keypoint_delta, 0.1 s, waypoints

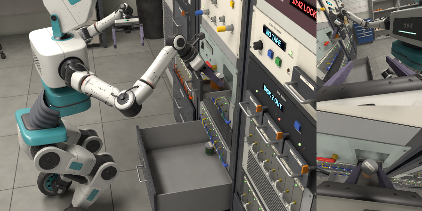R 216 821 1501, 67 73 13, 19 0 -98, 54. L -184 839 1948, 8 38 -92, -100 2 -8, 128. Camera 1471, -2 53 85, 100 4 0

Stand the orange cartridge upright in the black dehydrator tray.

R500502499502500493499500513 L500499500
